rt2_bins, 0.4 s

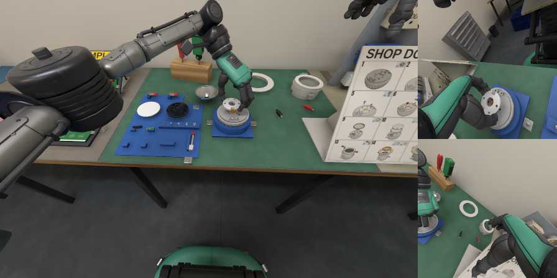R 542 -274 1101, 1 0 -100, 100 0 1, 96, tips 15 -12 123, 21 106 124, 4 106 125, -13 107 122, -28 104 102. L 581 -50 882, 2 -2 -100, 59 81 0, 53, tips 15 -13 124, 23 -81 125, 6 -80 125, -10 -42 56, -22 -42 51. Base. Head 3 37. Camera 192 4 1183, 62 4 -78, 4 -100 -1

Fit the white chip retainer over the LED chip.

0 128 128 128 128 128 128 0 128 128 128 128 128 128 128 128 128 128 128 128 128 128 128 130 123 119 127 126 127 154 127 128 128 128 128 128 128 128 128 128 128 128 128 128 128 128 128 128 128 128
